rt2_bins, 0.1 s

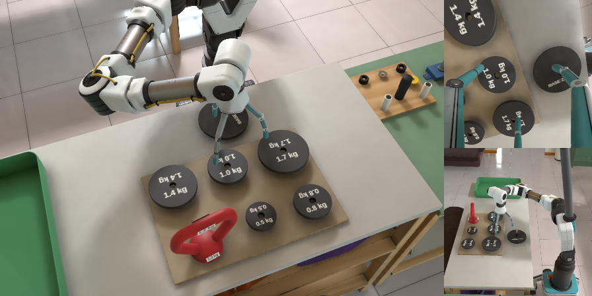R 527 -170 99, 0 0 -100, -65 76 0, 173, tips 0 -93 200, 81 47 200, -81 47 200. Base. Camera 1212 -444 1112, -53 19 -82, 35 94 -1

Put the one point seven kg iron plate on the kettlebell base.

0 135 143 128 128 128 128 12 128 130 128 126 127 128 130 127 128 128 128 128
